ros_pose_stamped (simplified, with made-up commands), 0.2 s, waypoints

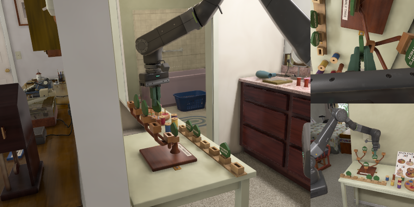R 683 32 200, -1 0 -100, 46 89 -1, 7. Base. Camera 220 863 448, 47 -84 -26, -88 -47 -7
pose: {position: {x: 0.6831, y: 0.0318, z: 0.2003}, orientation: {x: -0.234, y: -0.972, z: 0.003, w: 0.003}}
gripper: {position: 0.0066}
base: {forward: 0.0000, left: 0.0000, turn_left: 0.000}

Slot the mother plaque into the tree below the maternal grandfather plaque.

pose: {position: {x: 0.7087, y: 0.0345, z: 0.2002}, orientation: {x: -0.343, y: -0.939, z: -0.001, w: -0.001}}
gripper: {position: 0.0000}
base: {forward: 0.0000, left: 0.0001, turn_left: 0.000}
